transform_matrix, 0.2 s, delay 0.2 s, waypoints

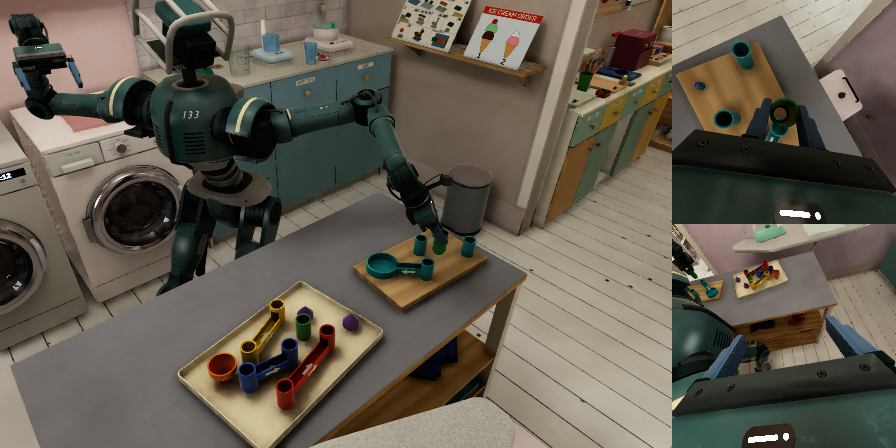R 266 -245 474, 41 73 -55, 89 -46 5, 110. L 65 770 160, -21 52 -83, 92 38 0, 35. Base. Camera 1092 899 889, -76 -32 -57, -39 92 1
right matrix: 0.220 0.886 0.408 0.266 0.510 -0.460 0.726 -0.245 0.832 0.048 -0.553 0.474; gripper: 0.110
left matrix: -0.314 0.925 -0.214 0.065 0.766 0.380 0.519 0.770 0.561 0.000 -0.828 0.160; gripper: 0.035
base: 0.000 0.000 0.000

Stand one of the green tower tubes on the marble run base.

right matrix: 0.220 0.886 0.407 0.266 0.511 -0.460 0.726 -0.246 0.831 0.048 -0.554 0.474
left matrix: -0.493 0.799 -0.344 0.002 0.660 0.601 0.450 0.807 0.567 -0.006 -0.824 0.159; gripper: 0.000
